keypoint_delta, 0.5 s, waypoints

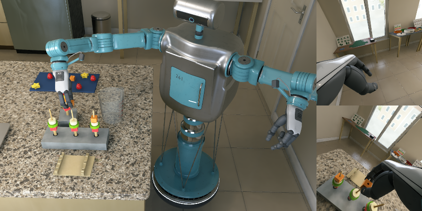R -332 772 982, 14 99 0, 3 0 -100, 19, tips 16 29 125, 22 63 126, 4 62 126. L 398 701 711, -49 87 -6, -12 0 99, 14, tips 15 -27 124, 15 -67 125, 7 -44 74. Base. Camera 991, 2 62 79, 100 -4 0

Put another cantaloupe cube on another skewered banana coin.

R501504499500500484499500514t501508499i500496499m500497499 L500499500499500505501500496t500500500i500501500m500500500 B500500500
